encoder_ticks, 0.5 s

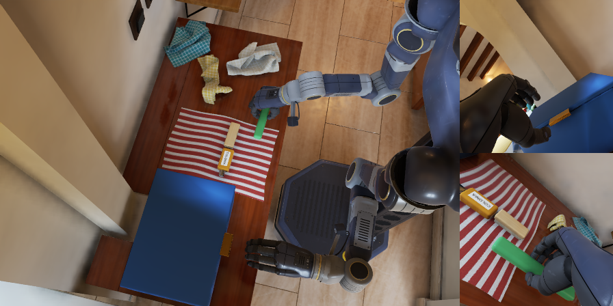R joints 26 1 -56 113 -18 -82 28, 410 -75 69, 0 -1 -100, 100 -2 0, 21, tips 15 28 124, 21 64 126, 4 64 125, -13 64 122, -28 60 109. L joints 98 -19 -15 121 81 -86 -77, 347 367 202, 77 0 -64, -64 0 -77, 50, tips 15 -14 124, 21 -79 126, 4 -80 125, -12 -80 122, -27 -82 109. Torso joints 619. Base. Camera 402 538 1233, 7 -37 -93, -97 -23 2
2342,2055,1413,3337,1844,1119,2371,21,15,28,124,21,64,126,4,64,125,-13,64,122,-28,60,109,3159,1832,1882,3429,2972,1075,1173,50,15,-14,124,21,-79,126,4,-80,125,-12,-80,122,-27,-82,109,619,0,0,2048

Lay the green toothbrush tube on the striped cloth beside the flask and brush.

2152,2294,1359,3193,1927,1036,2646,7,15,42,120,21,56,123,4,60,123,-13,61,121,-28,61,109,3159,1832,1883,3429,2973,1073,1173,50,15,-14,124,21,-79,126,3,-79,125,-12,-80,122,-27,-82,110,619,0,0,2048
